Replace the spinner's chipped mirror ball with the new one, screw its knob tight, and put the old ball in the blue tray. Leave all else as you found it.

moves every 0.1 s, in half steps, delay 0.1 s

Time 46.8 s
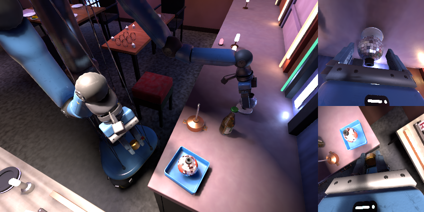C548 R477616309536590475428510431029e407617358 L605650387536592483542500591094e511595430

L508520496
L506512496500500500493
L504506498
L502502500
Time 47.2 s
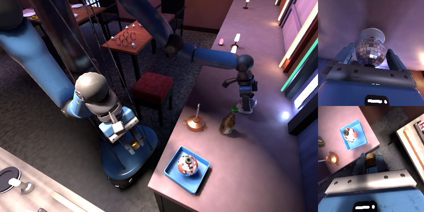C548 R476616309536590475428510431029e407617358 L607654386535592484542500591094e514592429

L500500500500500500493
hold
L500500500500500500493
hold
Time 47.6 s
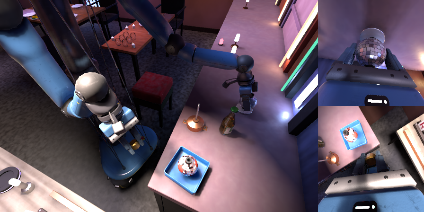C548 R476616309536590475428510431029e407617358 L607654386535592484542500591077e514591429

L498500500500500500493
hold
L500500500500500500493
hold
hold
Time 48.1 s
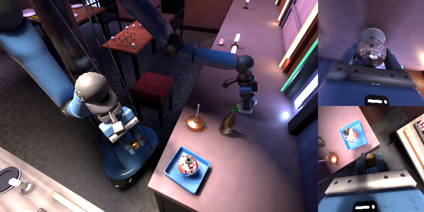C548 R476616309536590475428510431029e407617358 L607654386535592484542500591077e514592429

L500480502
L500458502
L500434500
R498498500 L496414498
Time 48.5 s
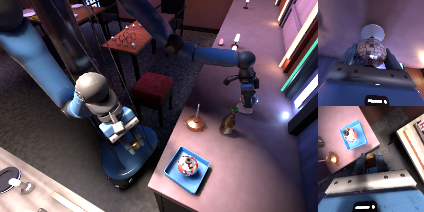C548 R477616309536590475428510431029e407617358 L607648386535592484542500591077e514592429

L488402496
L478400493500502500500
L468404489500504500500
L457412484502506500500
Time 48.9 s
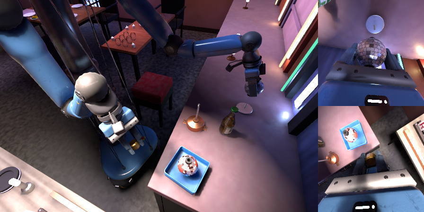C548 R476616309536590475428510431029e407617358 L604627385536592483543500590077e513592429

L439428479502508500500
L423448475500512502500
L411468470500514502500
L403486468500514500500
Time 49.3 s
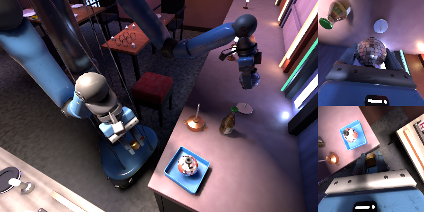C548 R476616309536590475428510431029e407617358 L587612379534592480550500586077e506597426

L399496466500516500500
L399500466500518502500
L399502466500518502500
L399502466500518500500
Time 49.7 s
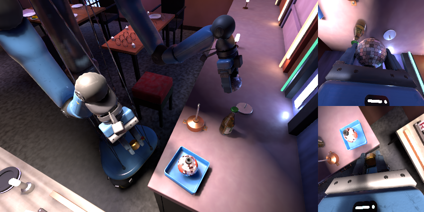C548 R476616309536590475428510431029e407617358 L565612372531592476561500579077e495604425

L401502466500518500500
L403502468500518502500
L417504473500518502500
L435506477500516500500
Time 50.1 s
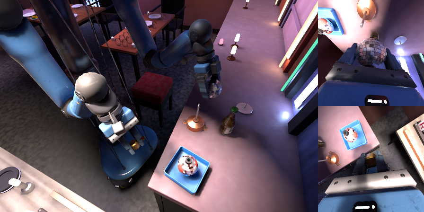C548 R476616309536590475428510431029e407617358 L544612365528592472571500571077e485609425

L459510484500510500500
L478512491
L492508498500502502500
L498502500
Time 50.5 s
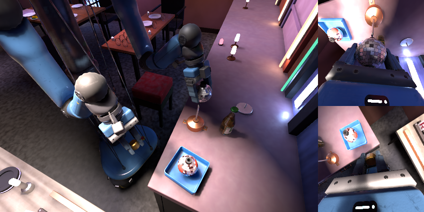C548 R476616309536590475428510431029e407617358 L538614363526592471574500567077e481610426

hold
hold
L496508500
L494518502
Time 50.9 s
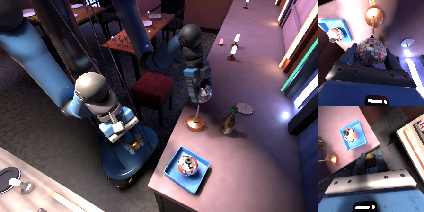C548 R476616309536590475428510431029e407617358 L538615363526592471574500567077e481610426

L496522502
L498520502
L500516500
L500514500
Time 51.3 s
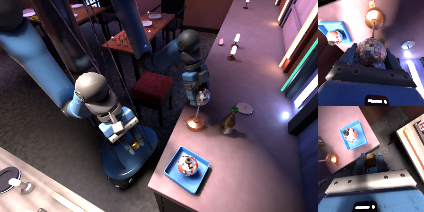C548 R476616309536590475428510431029e407617358 L538620363526592471574500567077e479612428

hold
hold
hold
L498516500
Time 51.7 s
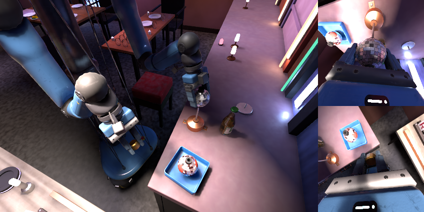C548 R476616309536590475428510431029e407617358 L538621363526592471574500567077e479612429

L498534500
L498556500
L498570500
L498574502
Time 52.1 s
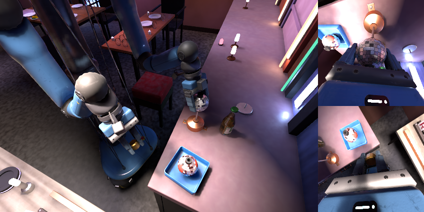C548 R476616309536590475428510431029e407617358 L538632363526592471574500567077e475614433

L496568502
L496552502
L496534502
L498524502
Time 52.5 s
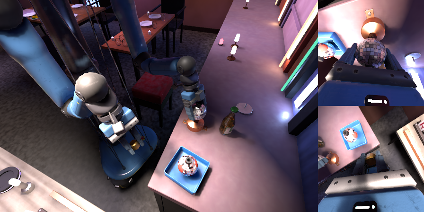C548 R476616309536590475428510431029e407617358 L538643363526592471574500567077e472616436

L498518502500500500517
hold
hold
L498500500
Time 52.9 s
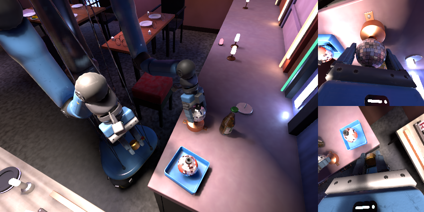C548 R476616309536590475428510431029e407617358 L538647363526592471574500567094e471616437

hold
hold
R515500513502494504500 L496482506
R533502529504488506500 L490462512
R552502548504482504500 L483442519
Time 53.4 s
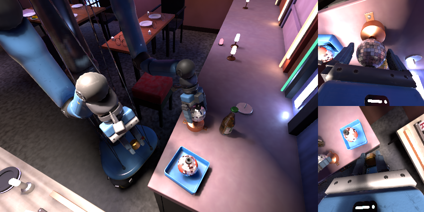C548 R478616310536590476429509430029e408617358 L537645363526592471574500567094e471616437

R570500561502478504500 L479426525
R577502569502476506500 L479424533
R581502571504476506500 L480434541500496500500
R581502571504476506500 L484454557500492500500
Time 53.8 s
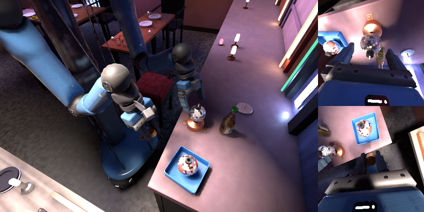C548 R492617323534592483441508420029e416614358 L533630369527592471574500567094e471616438

R579502569504476508500 L487474576502490500500
R579502571504478510500 L488488590502486500500
R579502571504480512500 L490494600500482500500
R579502571505482514500 L490498604500480500500
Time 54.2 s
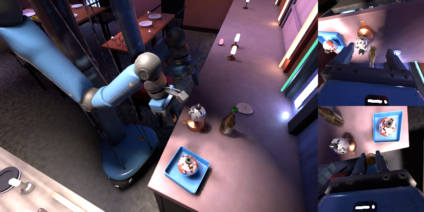C548 R512618340529595492457506410029e434607361 L529623387529592474567500574094e465619447

R577502571505482518500 L490500600500478500500
R575502569503484522500 L490500588500478500500
R571502565503486524500 L493498574500480500500
R558506552503488524500 L496498554502486500500
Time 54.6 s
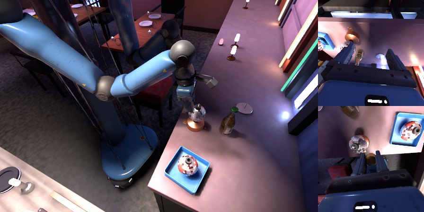C548 R527619354516599498467503406029e447597364 L527623406533592477556500583094e457620454

R541512536503492520500 L497500536502492500500
R521522519502496512500 L497500518
R508528508502498506500 L498498504500498500500
R502526502
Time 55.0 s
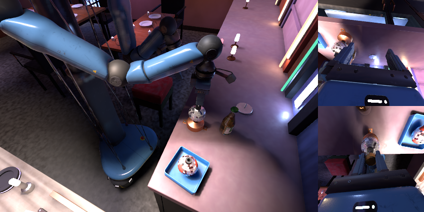C548 R537623364500600500473500404029e460584368 L527623415534592480550500587094e453620457

R500520498
R498512498
hold
R500498500
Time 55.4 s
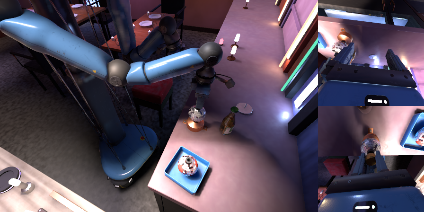C548 R537627364500600501474500404029e459585368 L527623415534592480550500587094e453620457

L500500500
hold
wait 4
R498504502
R498510504
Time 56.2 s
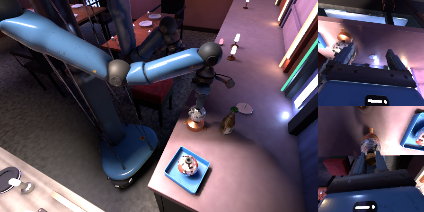C548 R537627364500600500474500404029e459585368 L527623415534592480550500587094e453620457

R498512504
R500512502
R500512500
R500510500
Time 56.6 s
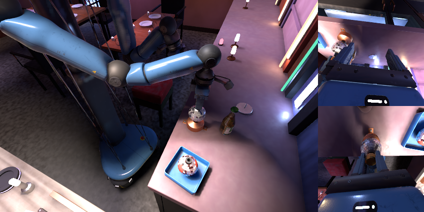C548 R537629364500600500474500404029e459586368 L527623415534592480550500587094e453620457

R498506502
hold
R498502502500500500500
hold
R500502502500508500500
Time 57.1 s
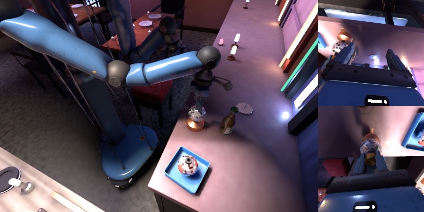C548 R537631364500600500474500404029e459586368 L527623415534592480550500587094e453620457

R500502502500546500500
R500502502500586500500
R500502502500606500500
R500502502500610500500
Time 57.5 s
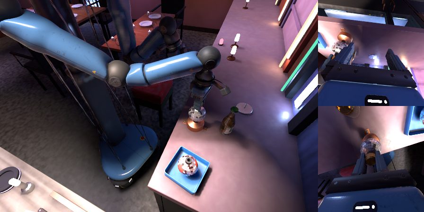C548 R537631364500600500427500432029e459586368 L527623415534592480550500587094e453620457

R500502502500610500500
R500502502500610500500
R500502502500610500500
R500502502500610500500
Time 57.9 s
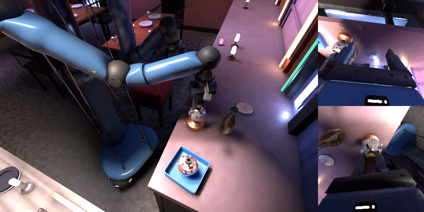C548 R537631364500600500400500508029e459586368 L526623415535592480550500587094e453620457

R500502502500610500500
R500502502500610500500
R500502502500610500500
R502502502500610500500
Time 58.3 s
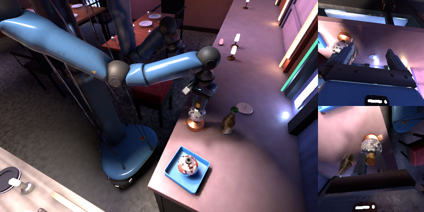C548 R537631364500600500432500573029e459586368 L527623415535592480550500587094e453620457

R502502502500608500500
R502502502500608500500
R502502502500610500500
R502502500500610500500
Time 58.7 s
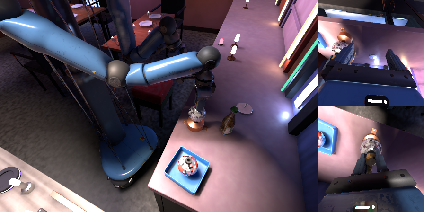C548 R537631364500600500518500598029e459586368 L526623415535592480550500587094e453620457

R502502500500610500500
R502502500500610500500
R502502500500610500500
R502502500500610500500
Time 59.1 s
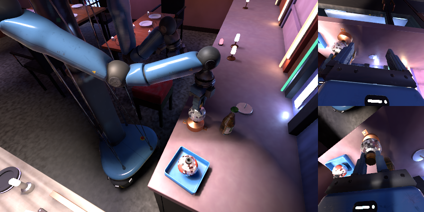C548 R537631364500600500579500561029e459586368 L526623415535592480550500587094e453620457

R500502500500610500500
R500502500500610500500
R500502500500608500500
R500502500500608500500
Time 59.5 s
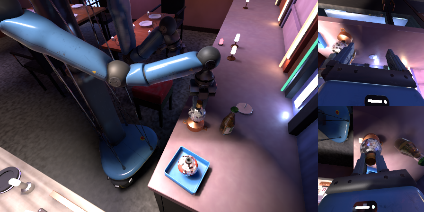C548 R537631364500600500596500472029e458586368 L527623415534592480550500587094e453620457

R500502500500610500500
R500502500500610500500
R500502500500608500500
R500502500500600500500
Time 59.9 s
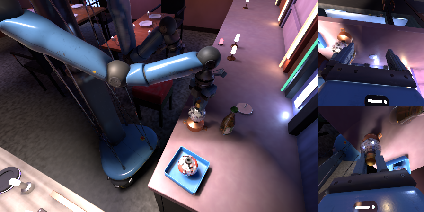C548 R537631364500600500552500415029e459586368 L527623415534592480550500587094e453620457

R500502500500562500500
R500502500500522500500
hold
hold
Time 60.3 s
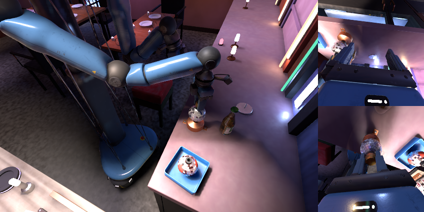C548 R537631364500600500516500401029e459586368 L527623415534592480550500587094e453620457

R500504500500498500510
hold
hold
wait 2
R498498500500500500500
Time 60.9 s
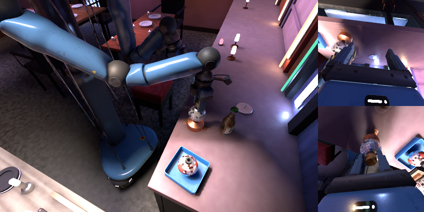C548 R537631364500600500517500401039e459586368 L527623415534592480550500587094e453620457

R498498502500492500500
R500498500500454500500
R500498500500412500500
R500500500500394500500
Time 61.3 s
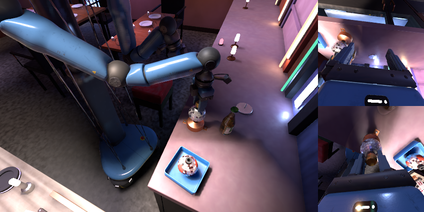C548 R537631364500600500532500405039e459586368 L527623415534592480550500587094e453620457

R500500500500392500500
R500500500500392500500
R498500500500392500500
R498500500500392500500
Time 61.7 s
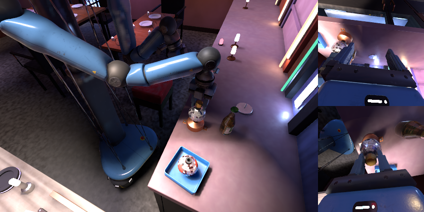C548 R537631364500600500591500458039e458586368 L527623415534592480550500587094e453620457

R500498500500392500500
R500498500500390500500
R500500500500390500500
R500500500500392500500
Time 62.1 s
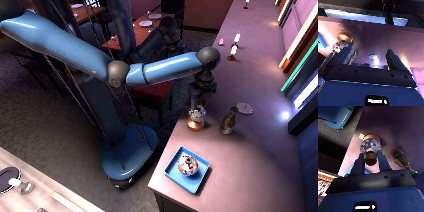C548 R537631364500600500592500540039e458586368 L527623415534592480550500587094e453620457

R500500500500392500500
R498500500500392500500
R498500500500392500500
R500498500500392500500
